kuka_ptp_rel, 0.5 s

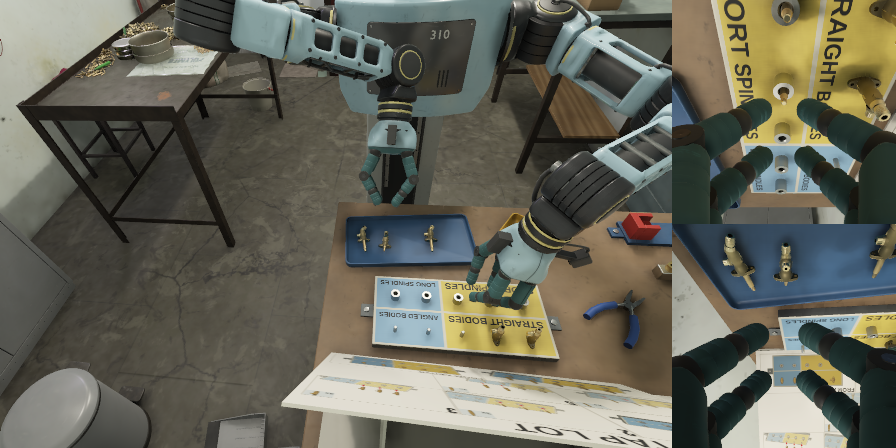R joints 119 21 -108 140 -110 86 -144, 365 -49 112, 62 -5 -78, 8 100 0, 18, tips 19 -17 131, 19 17 131, -19 16 131, -19 -17 131. L joints 78 39 -77 92 -90 83 51, 513 109 59, 1 -28 -96, 100 1 1, 15, tips 19 16 131, 19 -16 131, -19 -15 131, -19 15 131. Torso joints 635. Base. Camera 845 -66 567, -67 -11 -74, -10 99 -6

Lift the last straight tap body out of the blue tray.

R: PTP_REL {A1 -0.59, A2 -0.59, A3 -0.24, A4 0.73, A5 -0.56, A6 0.06, A7 1.63}
L: PTP_REL {A1 -12.72, A2 13.11, A3 11.00, A4 4.90, A5 21.76, A6 -14.42, A7 18.67}
L: GRIP(15.1)
